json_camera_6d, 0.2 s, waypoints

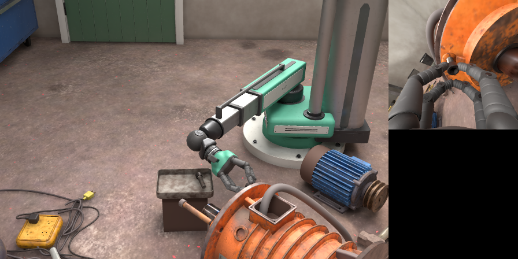R 173 177 1457, 66 57 -49, -61 79 9, 14, tips 21 -15 146, 18 15 146, -18 5 143, -18 -5 143. Camera 1184, -1 -86 -51
{"arm": {"position": [0.173, 0.177, 1.457], "rotation": [-0.436, -0.237, -0.868, -0.606, 0.790, 0.089], "gripper": 0.014, "thumb": [0.021, -0.015, 0.146], "index": [0.018, 0.015, 0.146], "middle": [-0.018, 0.005, 0.143], "ring": [-0.018, -0.005, 0.143]}}

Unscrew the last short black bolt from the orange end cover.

{"arm": {"position": [0.170, 0.185, 1.460], "rotation": [-0.111, -0.544, -0.832, -0.736, 0.607, -0.299], "gripper": 0.000, "thumb": [0.019, 0.008, 0.134], "index": [0.019, -0.018, 0.126], "middle": [-0.018, -0.019, 0.127], "ring": [-0.018, 0.019, 0.127]}}
